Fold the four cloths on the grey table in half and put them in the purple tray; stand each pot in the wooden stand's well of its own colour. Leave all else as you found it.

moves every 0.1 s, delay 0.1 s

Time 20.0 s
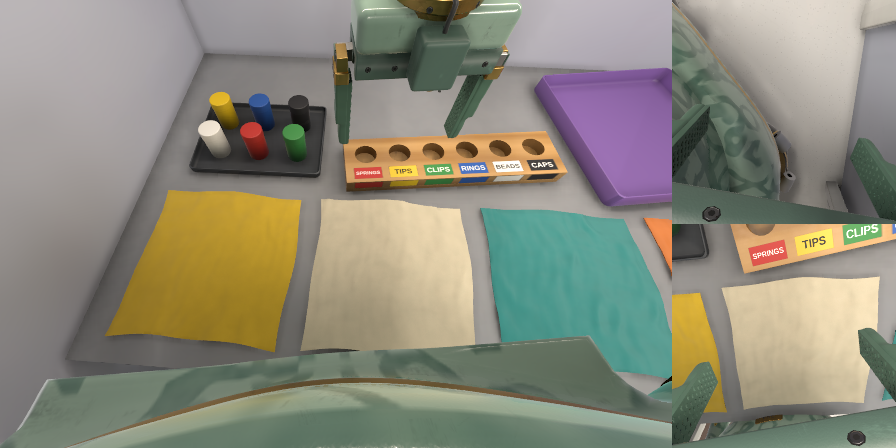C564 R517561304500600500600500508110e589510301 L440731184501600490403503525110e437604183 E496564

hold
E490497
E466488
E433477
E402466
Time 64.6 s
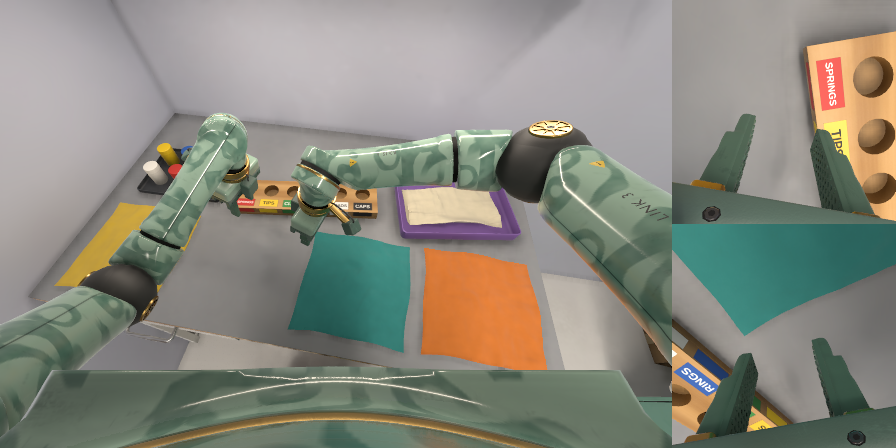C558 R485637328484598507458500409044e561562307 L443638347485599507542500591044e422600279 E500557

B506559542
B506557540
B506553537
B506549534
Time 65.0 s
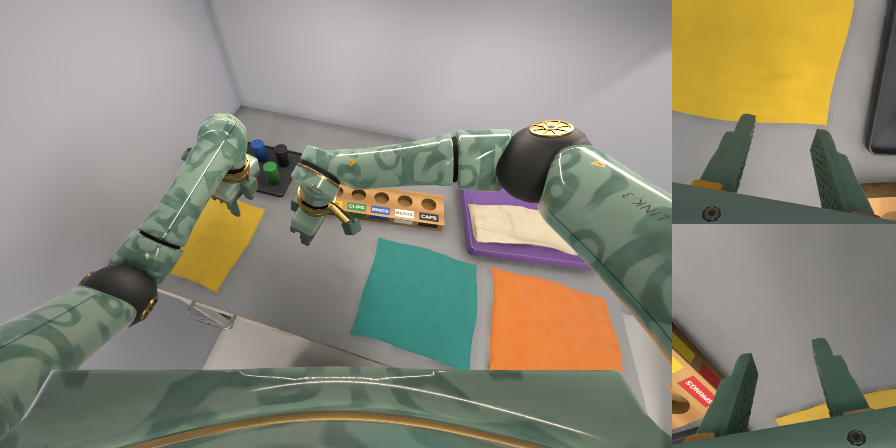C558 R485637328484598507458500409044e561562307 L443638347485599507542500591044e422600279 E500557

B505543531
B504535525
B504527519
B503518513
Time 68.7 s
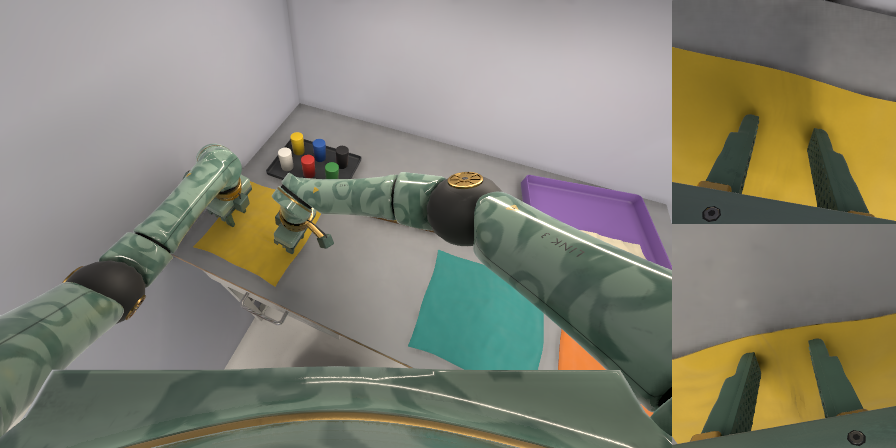C558 R472658332484598507456499410039e541575300 L431659353485599508544500590039e418599280 E500557

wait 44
R501502500500500499495 L500501500500500500494
hold
hold
hold
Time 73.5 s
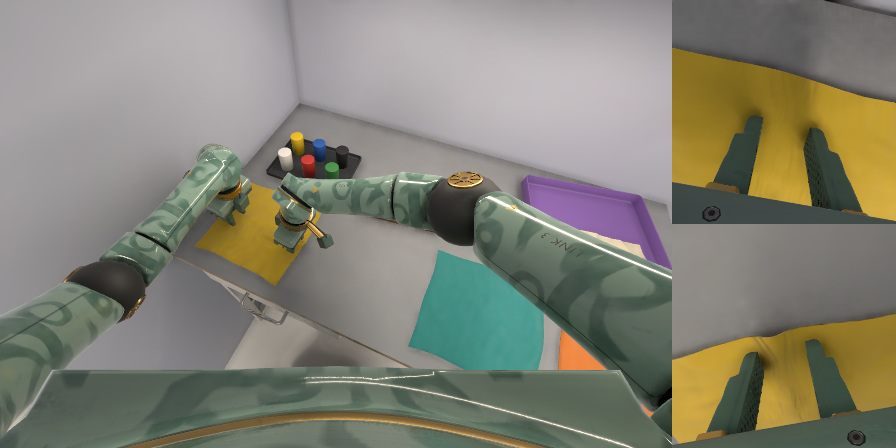C558 R472658332484598507456499410034e541575300 L431659353485599507544500590034e418599280 E500557

R501502500501500500495 L501502500500500500495
hold
hold
hold
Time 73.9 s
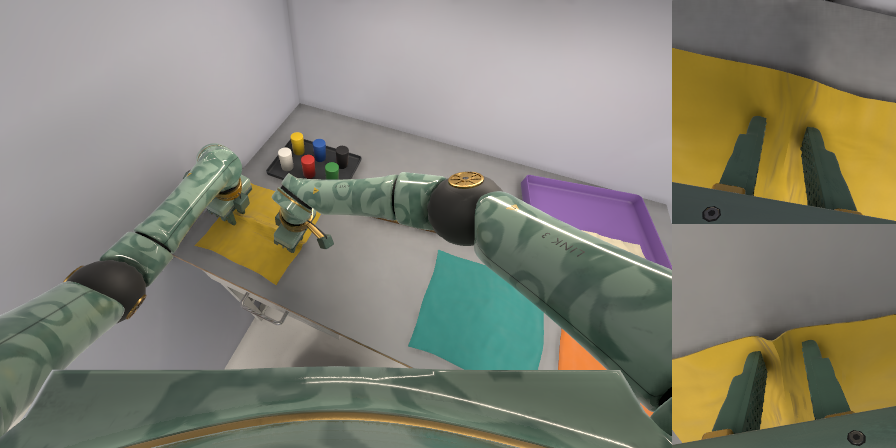C558 R472658332484598508456500410029e542575300 L431659353484599507544500590029e418599280 E500557

R501502500500500500494 L501501499500500500495
R502502500
hold
hold
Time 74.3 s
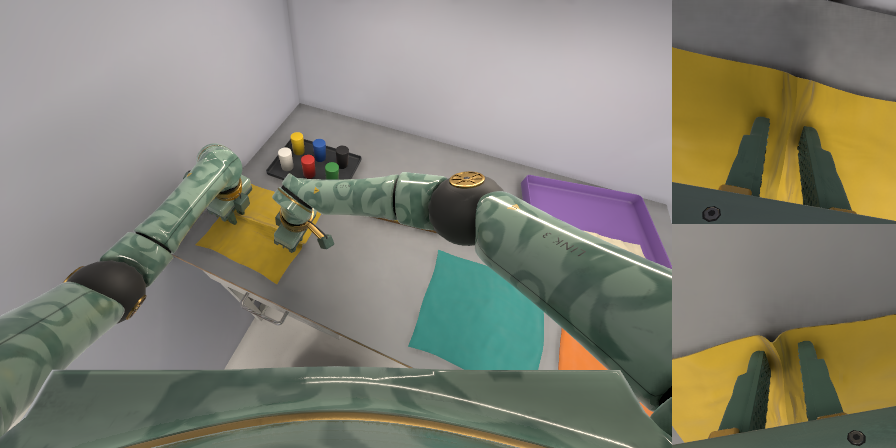C558 R472658332483598508456499410023e542575300 L432659353484599507544500590024e418599280 E500557

R502502501500501499495 L501502500500500500495
hold
hold
R502502500500500500495 L501501500500501499495
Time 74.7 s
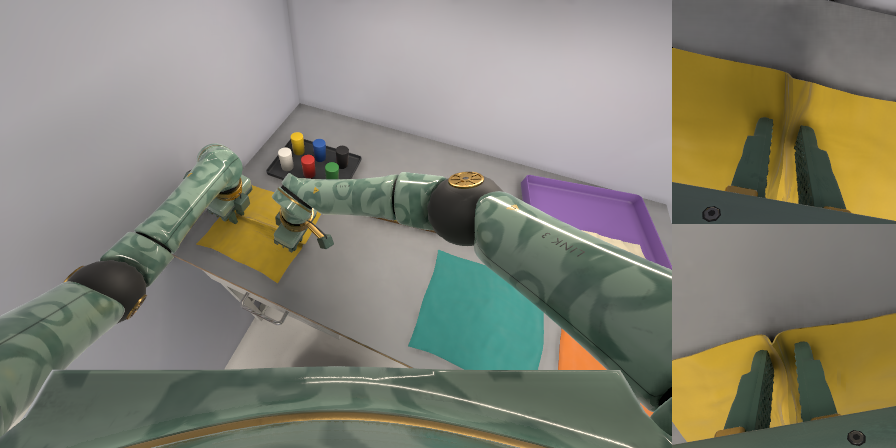C558 R473658332484598507455499411018e542575300 L432659353484598507544500590019e419599280 E500557

hold
L500501499500500500500
hold
R502502500500500499495 L501502499500500500494
hold
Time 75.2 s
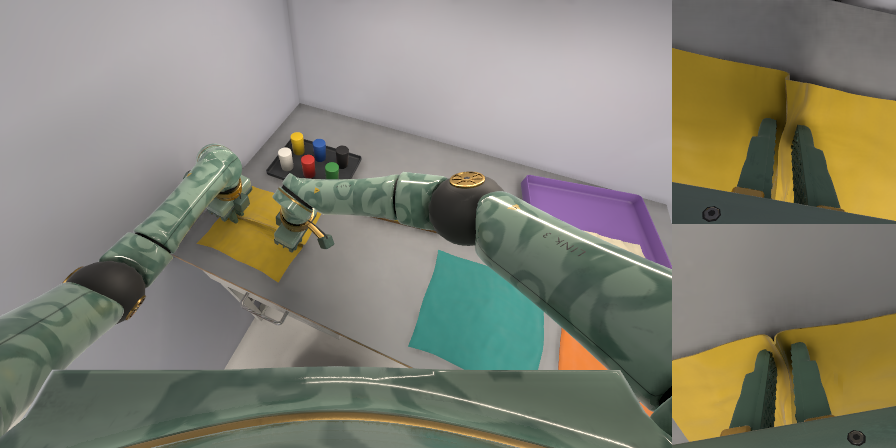C558 R473658332484598507455499411008e542575300 L432659353485599508544500590006e418599280 E500557

R502502500501500499497
hold
R501502500500500500506
hold
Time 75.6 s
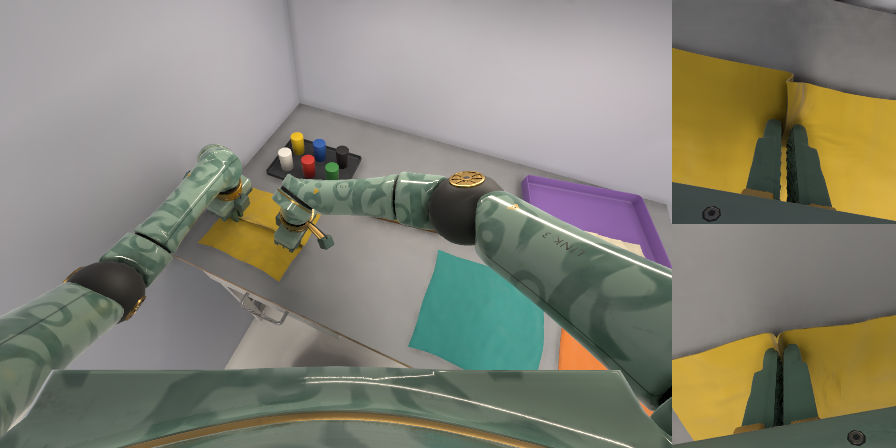C558 R473658332484598508455500411003e542575300 L432659353485599508544500590006e418599280 E500557

R501502500500500500495 L501501499500500500495
hold
R502502499
hold
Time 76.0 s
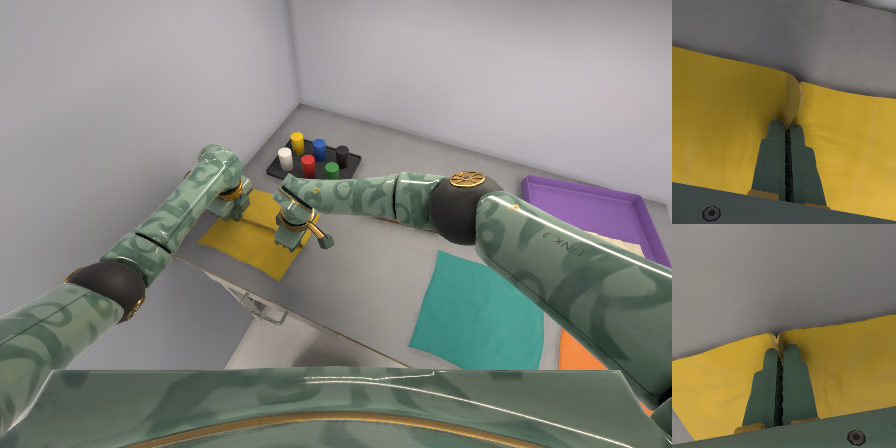C558 R473658332484598508455500411002e542575300 L432659353485598508544500590002e418599280 E500557

hold
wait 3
R502497499 L501496499
R503492498500500499500 L502489498
R504483498501500499500 L503481497502500499500
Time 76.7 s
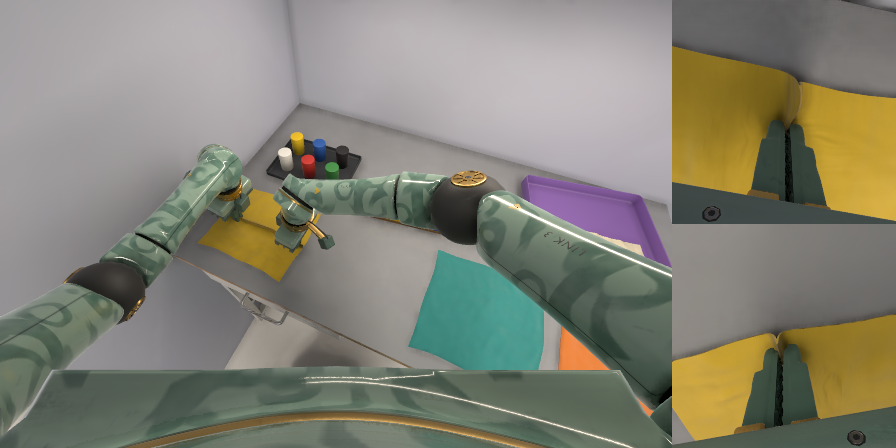C558 R473657332484598508455500411002e544574301 L432658352485599508544500590002e418599279 E500557

R505476497503500499500 L504476497503500499500
R506472497504500498500 L506473497503500498500
R508470498504500497500 L508470497504499497500
R512470500506499496500 L511470497506498497500
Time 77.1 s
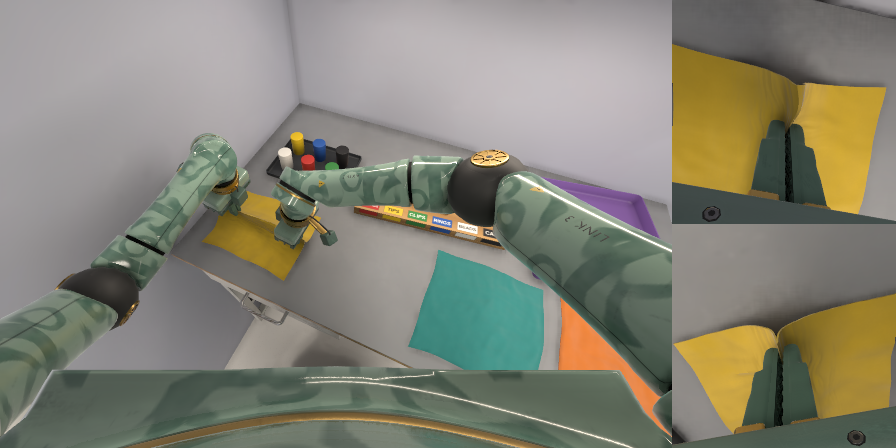C558 R476646331486598513456506411002e549566305 L434647351487598513544494590002e415600277 E500557

R515471501508498496500 L513471497508498496500
R518472503510497495500 L515472498510497495500
R519473504511496495500 L516473499511496495500
R520476505510495495500 L518477499510495495500
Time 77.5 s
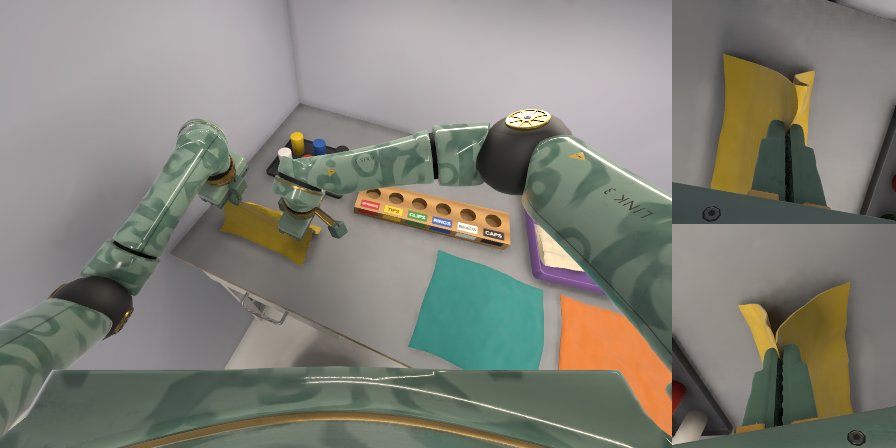C558 R483634332492596526460521411002e556555309 L440634350493596526540479589002e414601274 E500557

R522479506510495495500 L519479499510495496500
R523482507509496496500 L521481500510496496500e510507495
R524483509509496496500 L522483501510496496500
R526484511509495496500 L524484503510495497500
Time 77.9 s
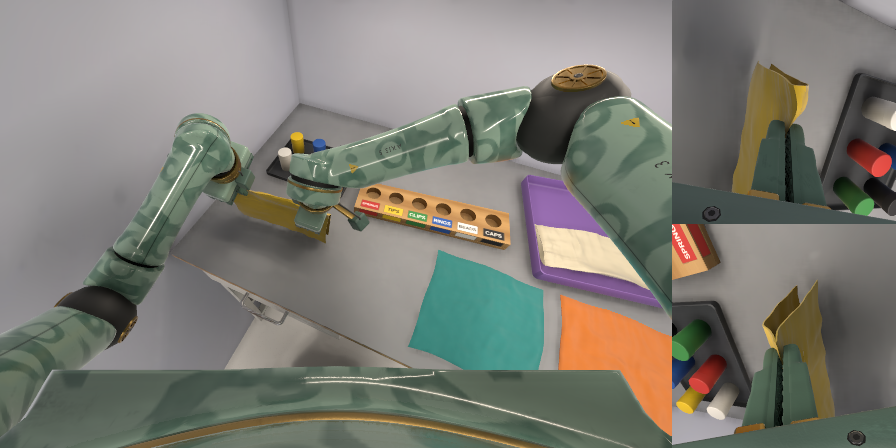C558 R492625335495592539468536412002e563546310 L449625350497592540532463588002e418604272 E500557

R527485512509495497500 L524486504509494497500
R527488511509495497500 L524488504509495497500
R525490511508495497500 L523490504508495498500
R521493510506496498500 L520492504506496499500
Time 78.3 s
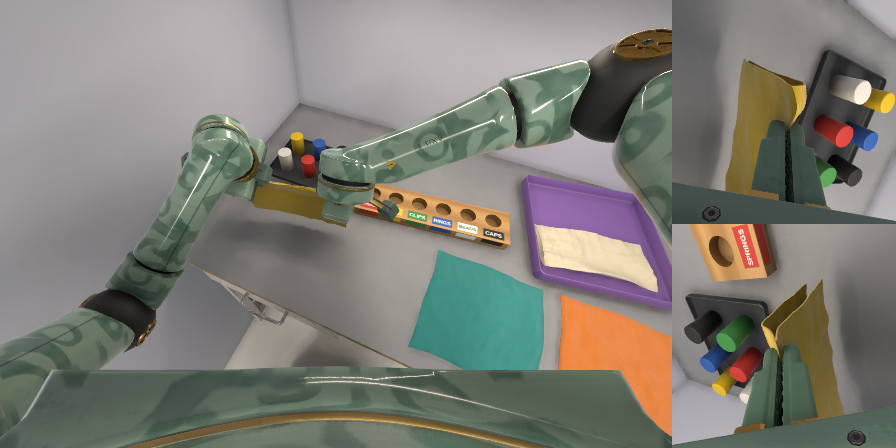C558 R504619340496586551476549416002e572540310 L459620352497586552523450584002e424606272 E500557

R518495509505497498500 L517494504505497499500
R514496507505497499500 L512496503505497499500
R510497505503498499500 L509497501504498499500
R506499502502499499500 L505499500502499499500
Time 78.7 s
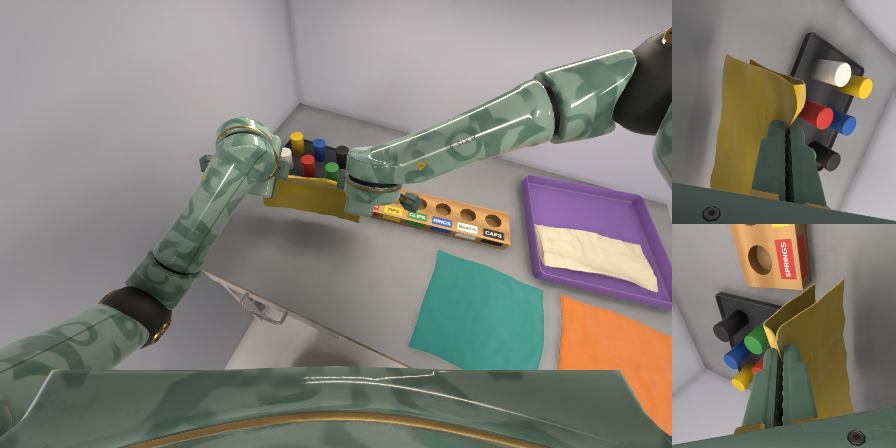C558 R511617344495582557481556419002e578538308 L466617354495582558518444581002e427606273 E500557

hold
R500500500500500500500 L500500500
hold
hold
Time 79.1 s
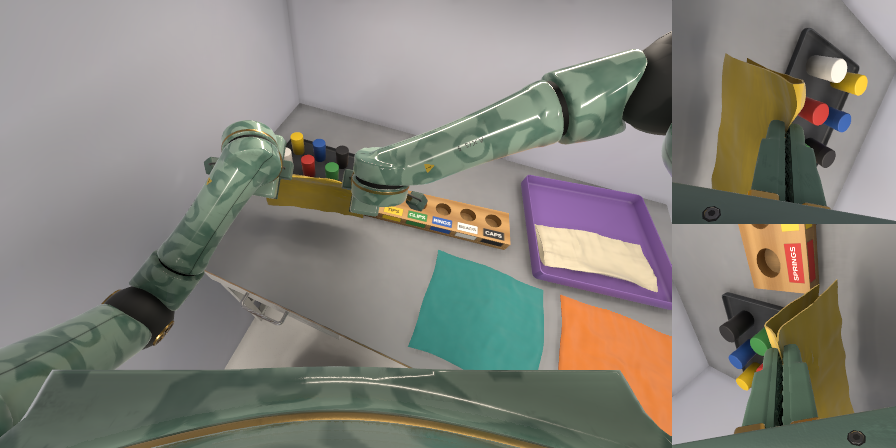C558 R512617345495581558482557420002e579538308 L467617354495581558517443580002e428606273 E500557

hold
hold
hold
hold
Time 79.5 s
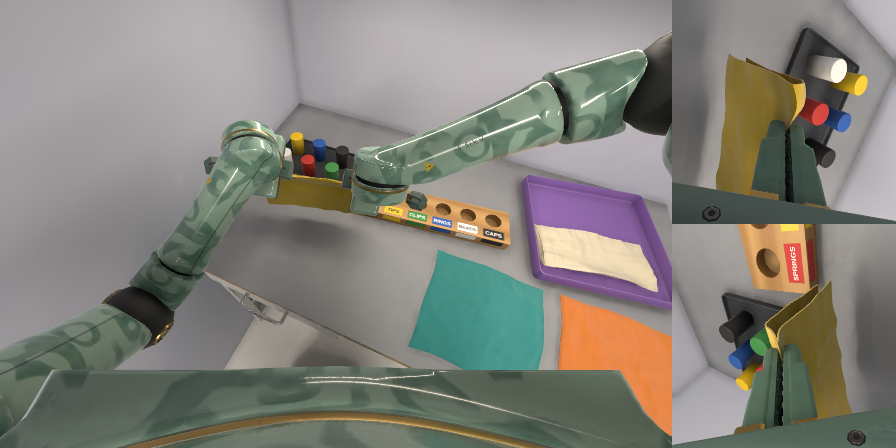C558 R512617344495581558482556419002e579538308 L467617354495581558517443580002e428606273 E500557

hold
hold
hold
hold
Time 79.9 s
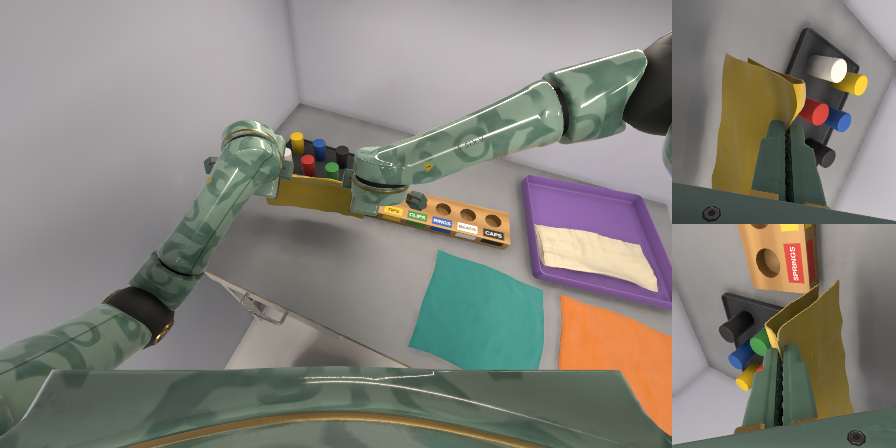C558 R512617344495581558482556419002e579538308 L467617354495581558517443580002e428606273 E500557

hold
hold
hold
hold
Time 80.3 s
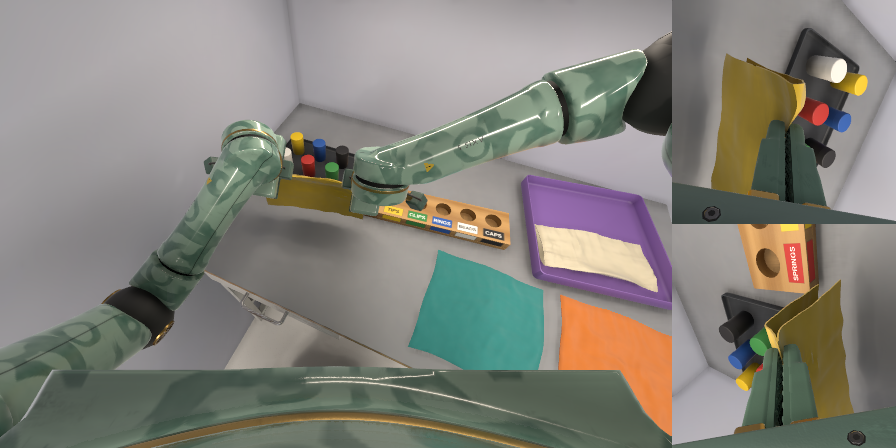C558 R512617344495581558482556419002e579538308 L467617354495581558517443580002e428606273 E500557

hold
hold
hold
B500499500
B499495497
